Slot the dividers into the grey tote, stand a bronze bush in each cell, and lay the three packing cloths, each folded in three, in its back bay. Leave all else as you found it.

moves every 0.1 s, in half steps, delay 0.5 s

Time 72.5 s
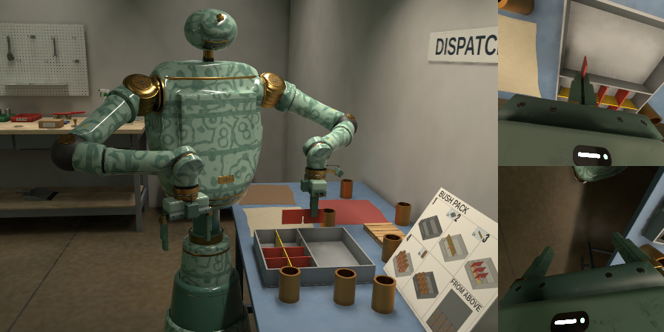C514 R461623522500600500584500554110e389562522 L554629592500600500510500401002e590565654

L482514498
L488508500
L493504500
hold
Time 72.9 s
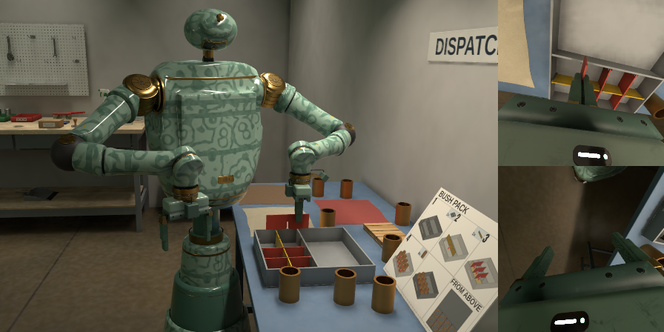C514 R461624522500600500584500554110e389562522 L542632587500600500510500400002e586571644

hold
hold
L502500501
L501504503
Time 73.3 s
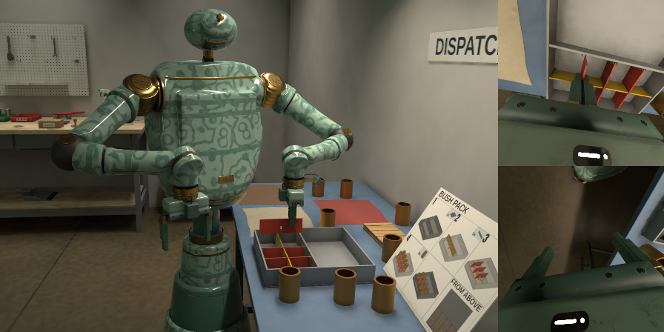C514 R461623522500600500584500554110e388562522 L537635586500600500510500400002e584574641

L501508503
L499510502
L499510502
L499510502
L499510502
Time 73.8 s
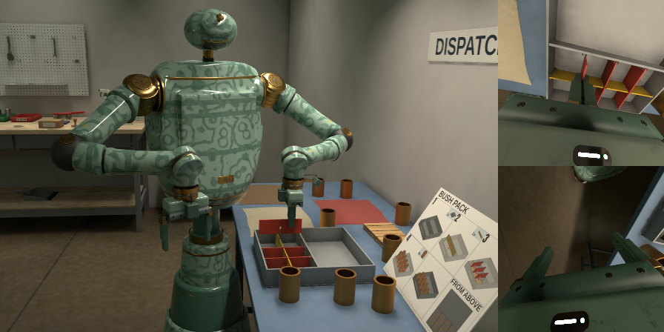C514 R461624522500600500584500554110e388562522 L538635586500600500510500400002e584574641

L500512500
L500512500
L500498500
hold
